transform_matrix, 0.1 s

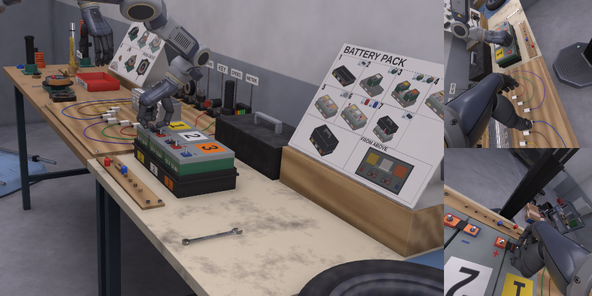R 481 -79 104, 0 0 -100, -98 18 0, 0, tips 18 35 105, 19 56 107, 6 44 71, -10 40 63, -21 39 57. L 420 271 251, -7 25 -97, -25 93 26, 85, tips 15 3 124, 21 -97 125, 4 -97 125, -12 -98 122, -27 -94 107. Base. Camera -91 -1344 534, 50 80 -32, 86 -51 6
right matrix: -0.175 -0.985 -0.003 0.481 -0.985 0.175 -0.001 -0.079 0.002 0.003 -1.000 0.104; gripper: 0.000; thumb: 0.018 0.035 0.105; index: 0.019 0.056 0.107; middle: 0.006 0.044 0.071; ring: -0.010 0.040 0.063; little: -0.021 0.039 0.057
left matrix: -0.967 -0.248 -0.066 0.420 -0.257 0.934 0.250 0.271 0.000 0.259 -0.966 0.251; gripper: 0.085; thumb: 0.015 0.003 0.124; index: 0.021 -0.097 0.125; middle: 0.004 -0.097 0.125; ring: -0.012 -0.098 0.122; little: -0.027 -0.094 0.107
base: 0.000 0.000 0.000

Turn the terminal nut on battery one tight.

right matrix: -0.260 -0.966 -0.005 0.482 -0.966 0.260 -0.002 -0.080 0.003 0.004 -1.000 0.103; thumb: 0.018 0.040 0.103; index: 0.020 0.050 0.104; middle: 0.006 0.044 0.069; ring: -0.010 0.040 0.061; little: -0.020 0.039 0.054
left matrix: -0.966 -0.248 -0.066 0.420 -0.257 0.934 0.250 0.270 -0.001 0.259 -0.966 0.251; little: -0.028 -0.097 0.106
